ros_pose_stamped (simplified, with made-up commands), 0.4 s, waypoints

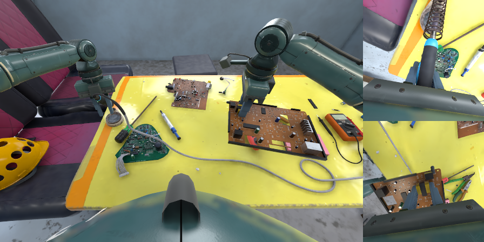R 470 -188 813, 2 3 -100, 98 -20 1, 30. L 537 277 737, -25 -8 -96, 35 -94 -1, 26. Base. Head 0 48. Camera 108 0 1160, 67 0 -74, 0 -100 0
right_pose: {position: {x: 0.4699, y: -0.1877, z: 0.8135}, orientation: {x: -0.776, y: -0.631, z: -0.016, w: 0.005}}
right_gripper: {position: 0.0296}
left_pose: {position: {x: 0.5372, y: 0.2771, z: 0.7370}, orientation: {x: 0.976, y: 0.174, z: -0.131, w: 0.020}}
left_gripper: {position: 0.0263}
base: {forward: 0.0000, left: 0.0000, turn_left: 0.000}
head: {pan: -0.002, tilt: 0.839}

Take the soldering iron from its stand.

right_pose: {position: {x: 0.4694, y: -0.1877, z: 0.8146}, orientation: {x: -0.776, y: -0.631, z: -0.012, w: 0.004}}
right_gripper: {position: 0.0003}
left_pose: {position: {x: 0.4935, y: 0.2605, z: 0.7846}, orientation: {x: 0.976, y: 0.174, z: -0.132, w: 0.024}}
left_gripper: {position: 0.0003}
base: {forward: -0.0001, left: 0.0000, turn_left: 0.000}
head: {pan: -0.004, tilt: 0.838}
